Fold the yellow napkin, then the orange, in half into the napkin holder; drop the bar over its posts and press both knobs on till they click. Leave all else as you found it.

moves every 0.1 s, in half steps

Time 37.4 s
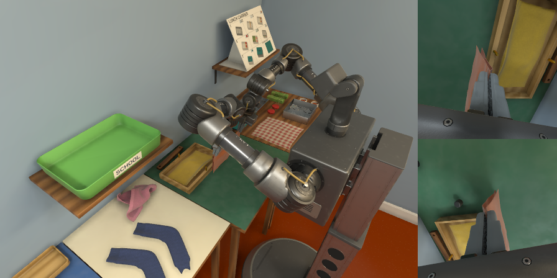C538 R532703529479597514580526446002e591615558 L500703482478596514420474554002e487611427

R397484442512500519500e418486427 L399484439511498518500
R394486448512498519500 L396484444512498519500
R391488457511498518500 L393488454511498518500e466502415
R387494480509500517500 L389494477509498517500e470512432
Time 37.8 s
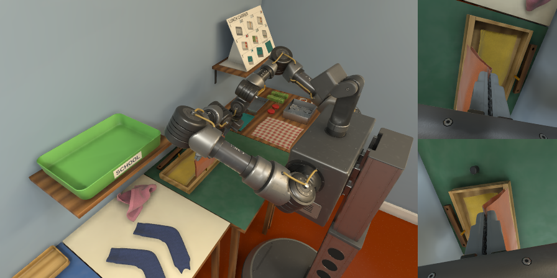C538 R511701518467592521577539449002e576614544 L479701471467592522424460551002e479611409

R385502507508500514500 L386502505508500514500
R389510535507500511500 L390510533506500510500
R395516557507500508500 L395516553505500507500
R401520567505500507500e467536476 L400518564503500506500
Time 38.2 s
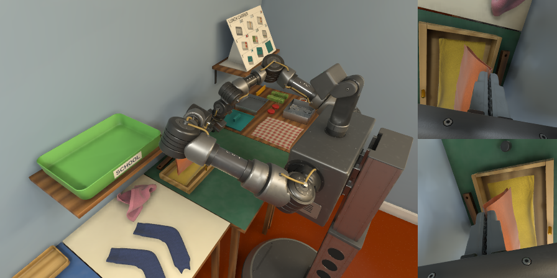C538 R489703525462589526574546451002e566620536 L457703478461589525426453549002e475617405

R405522567503498506500 L407520564503500506500
R423532557 L425532554
R445544542 L445544540
R472542525 L471544522500500500500
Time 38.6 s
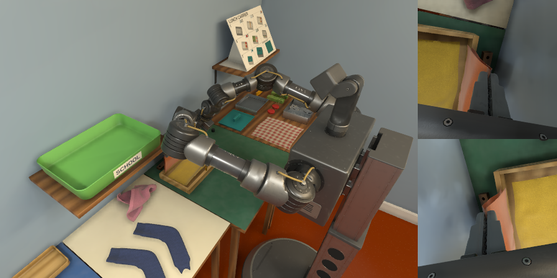C538 R475710534460588526574548452002e560629531 L443710487459588526427452549002e474625412

R491534511501502498500 L492534509
R512540500499502497500 L513536498499500497500
R522550490498500496500 L526550487497500494500
R534558481495500493500 L535558479495500493500
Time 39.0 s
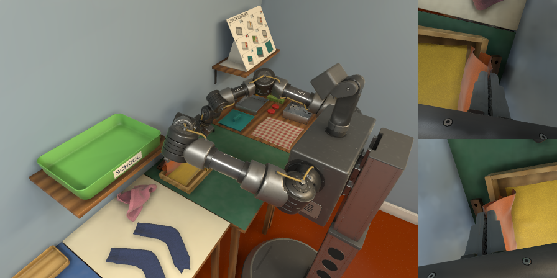C538 R477718533462589525574545451002e558635532 L446718486462589524426455549002e473631414

R542554476495500493500 L543556474495500493500
R548552470493500492500 L548550470495500493500
R550550469495500493500e505512512 L550548466495500493500
R550548469496500491500e502516508 L549548468493500492500
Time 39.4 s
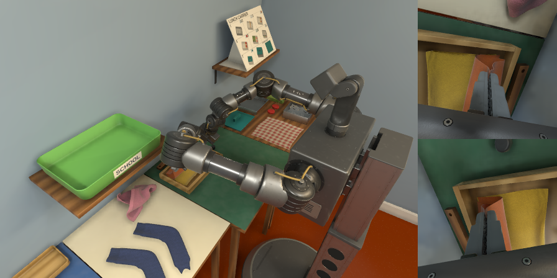C538 R486729527467592522577540449002e559639535 L455729480466592521424460551002e472635412

R549550468494500490500e502520508 L549550468493500492500
R549550468494500490500 L549550468494500490500
R547546472493500492500 L546546469494500490500
R541540473495500493500 L541540473495500493500
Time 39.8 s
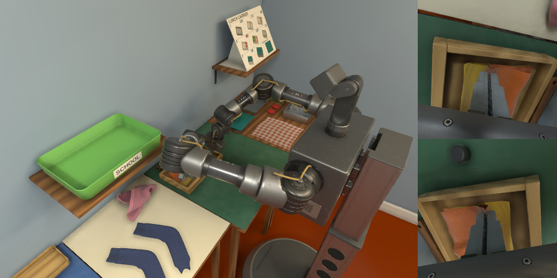C538 R496739521473595518579532448002e560643537 L464739474472595518421467552002e470641411

R533530480496500495509 L532532477496500495509
R519518488 L519518488
hold
hold
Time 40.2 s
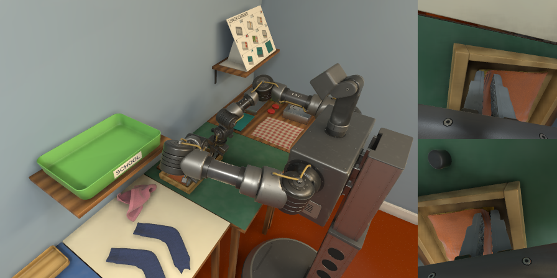C538 R499742519474595517579531448011e560646538 L467742472474595516421469553011e470643411

R500498500501500498511 L500498500501500498511
hold
R500498500500500500500 L500498500500500500500
hold
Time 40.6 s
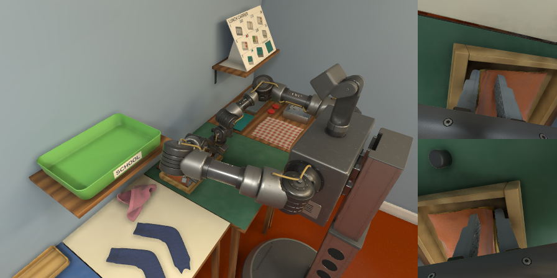C538 R499741519475595517580530448022e560645537 L467742472474595517421469553022e470643411

hold
hold
R505480496499500497500 L505480496499500497500
R508458493498500496500 L508458493498500496503
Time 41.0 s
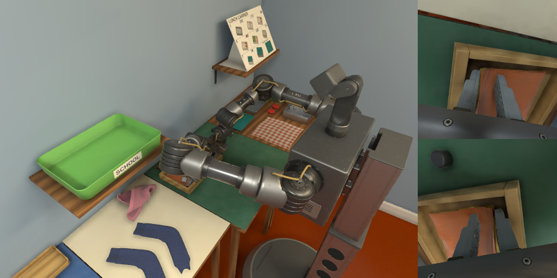C538 R499739519476596516580529448022e560645538 L468739472475596516420470553022e470642411

R512434491496500495500 L517432487497500494500
R515420490495500493500 L527418477495500493512
R511420493e511440497 L537418461497500494500
R507430495498500496500e510446494 L543428446498500496515e504438458
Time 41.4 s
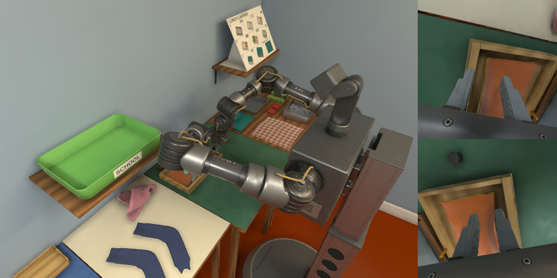C538 R502724517479597514581525447022e563634538 L474724466479597514419475553044e471632406

R505446496 L545440434
R501456498 L547450430498500499509
R500468500 L541464441
R500476500 L531474455
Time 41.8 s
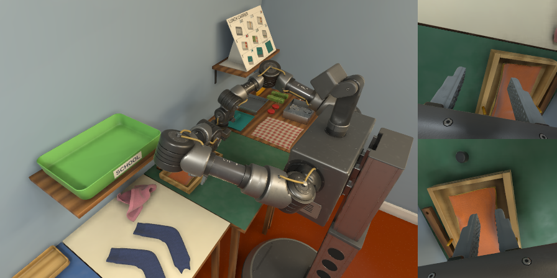C538 R502716517479597513581524447022e564628538 L482715453479597514419475554060e471622396

L517488475
L508496491
R499500502
hold
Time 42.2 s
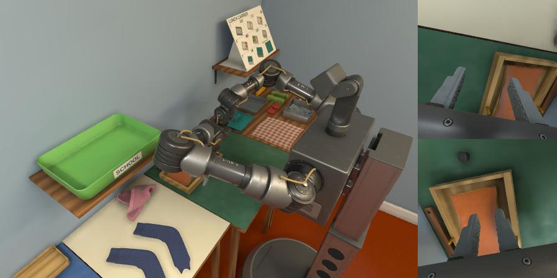C538 R502715517480597513581524447022e565627538 L484713451480597514419475554060e471621394

hold
B500500503
B501500513
B502500527
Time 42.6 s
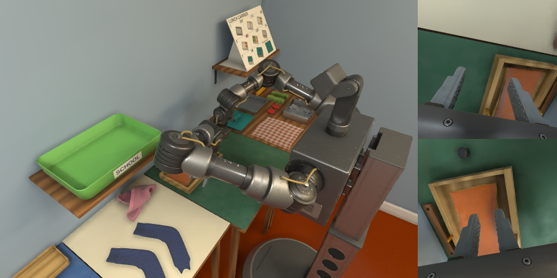C538 R500715515479597513582525449022e563626537 L483713448479597513418476552060e472621392

R498500496 L498500496 B503500542
B503500554
R499500495 B504500563
B504500569
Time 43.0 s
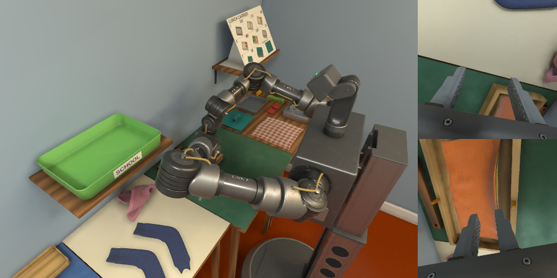C538 R485715495477597509590524463022e545627529 L479714427477597509410476537060e477621371

R501500498 L501500498 B505500573
B505500575
B505500571
B504500567
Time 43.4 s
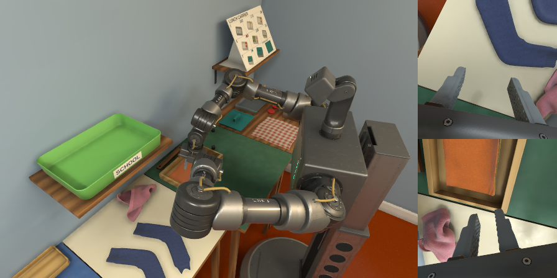C538 R470715466476597504596524483022e522627512 L480714398476597504405476517060e490621344

B503500558
R501498503 L502498504 B503500548
B503500536
R500500504 B502500521
